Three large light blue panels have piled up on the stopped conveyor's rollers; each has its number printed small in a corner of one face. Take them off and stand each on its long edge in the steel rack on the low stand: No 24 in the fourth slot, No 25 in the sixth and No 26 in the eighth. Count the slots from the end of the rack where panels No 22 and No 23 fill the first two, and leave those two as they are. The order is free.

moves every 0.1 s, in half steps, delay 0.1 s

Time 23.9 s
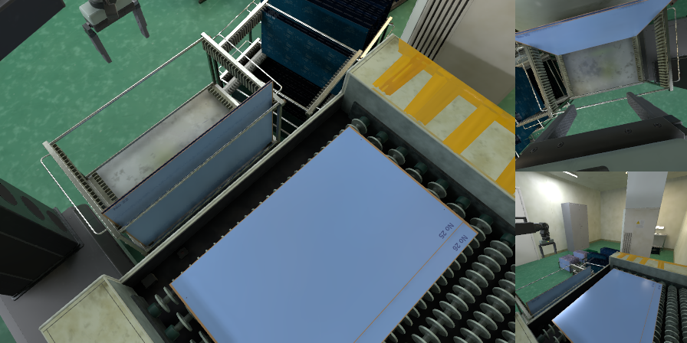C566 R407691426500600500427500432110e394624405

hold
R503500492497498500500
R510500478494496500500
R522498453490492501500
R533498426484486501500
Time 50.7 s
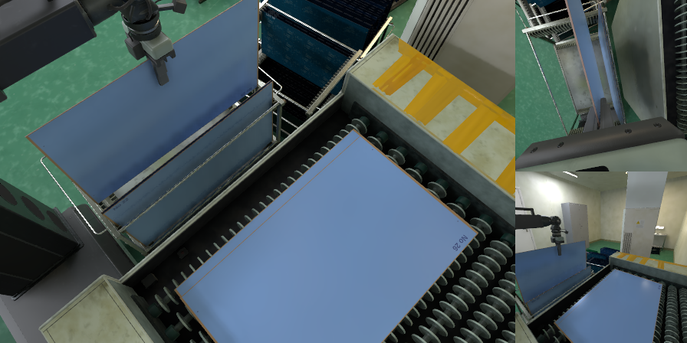C566 R438679389496600496568500427002e421612375

R499506499e501512499
R499506499e501512499
R500508500e503512500
R500508500e501514501
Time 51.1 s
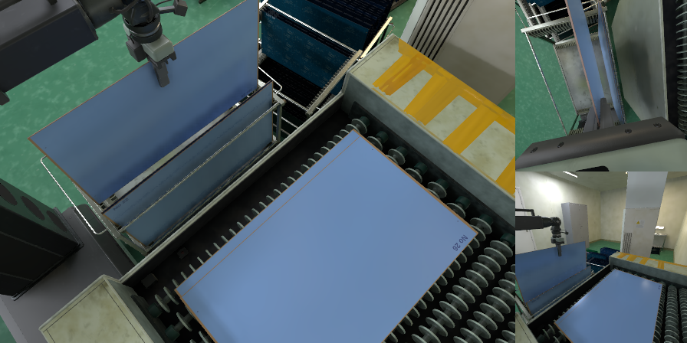C566 R438681389496600496568500427002e421614375

R500508500e501514501
R499508499e500514500
R499508499e501514499
R499508499e503514500
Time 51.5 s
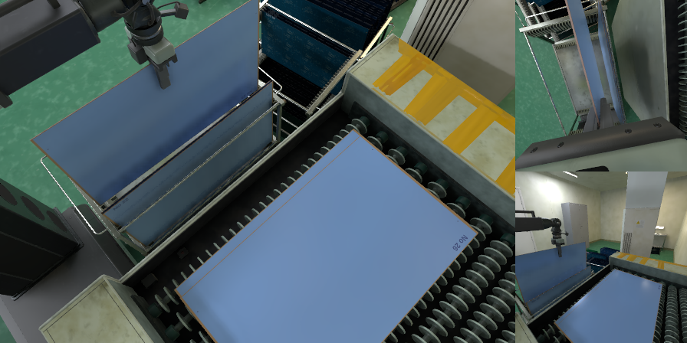C566 R438683389496600496568500427002e421616375

R500508500e501514501
R500506500e501512501
R499506501e501510501
R497504500e500510500
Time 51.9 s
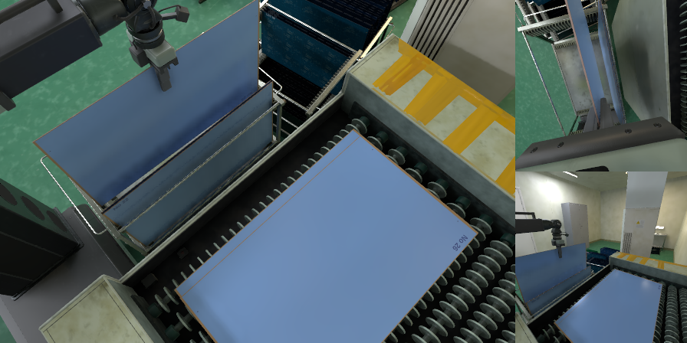C566 R438685389496600496568500427002e421618375

R499504499e501510499
Re501508499
R500500500
hold
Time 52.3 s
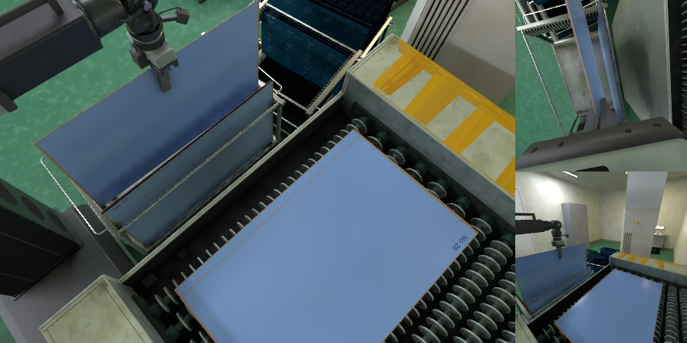C566 R438686389496600496568500427002e421619375

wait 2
R504500502
R506500503501500499500
R501500501503500497500
R499500499504500496500
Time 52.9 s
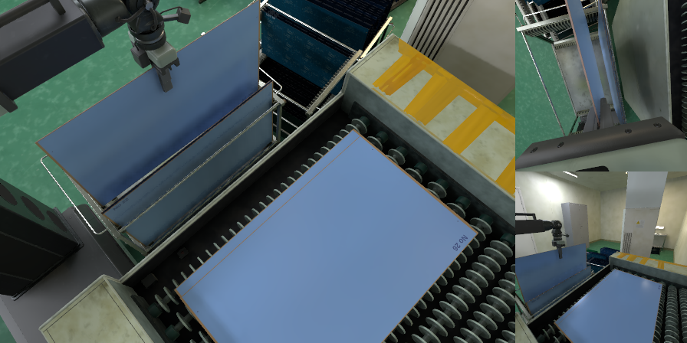C566 R439686389496600496568500427002e422619376

R496500496506500495500
R493500493506500495500
R489500491
R488498490504500496500
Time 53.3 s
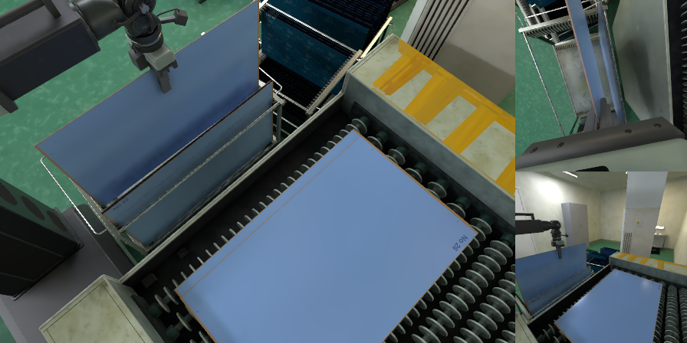C566 R438686388498600498568500427002e420619373

R490498492
hold
hold
R500500500
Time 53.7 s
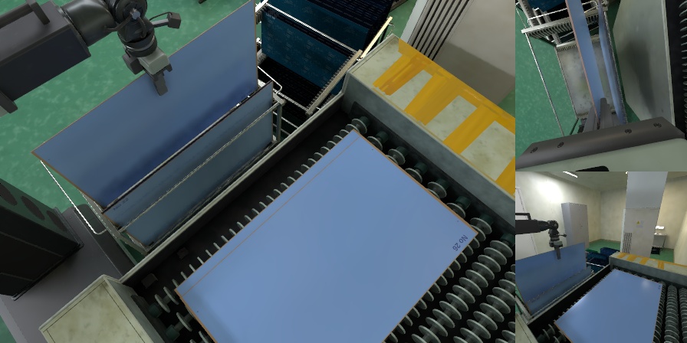C566 R436686387500600500568500427002e417619371

Re497506500
R499504499e499510501
R500512500e499518501
R500522500e500528500
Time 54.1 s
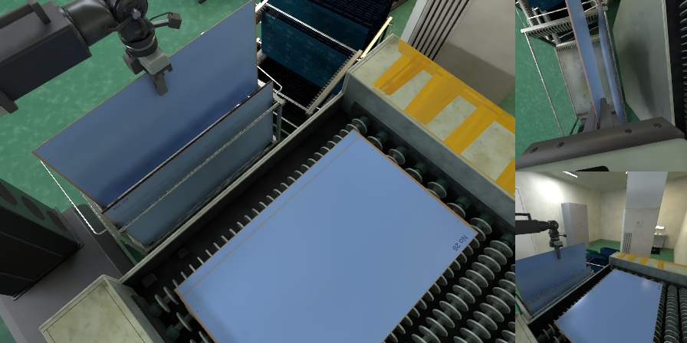C566 R436687387500600500568500427002e417620371

R500530500e500534500
R499538499e499536501
R499546499e499542501
R500552500e499544501
